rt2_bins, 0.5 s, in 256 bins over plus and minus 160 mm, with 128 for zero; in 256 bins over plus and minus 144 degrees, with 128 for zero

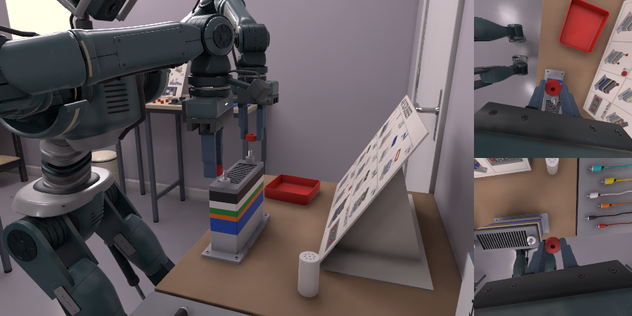R 409 -259 194, 0 0 -100, -1 -100 0, 27. L 431 -11 192, 0 0 -100, 98 -22 0, 28. Base. Camera 573 -824 393, -20 93 -30, 98 21 -1

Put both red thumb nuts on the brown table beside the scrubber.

0 124 103 66 128 128 101 208 125 152 58 128 128 130 208 128 128 128
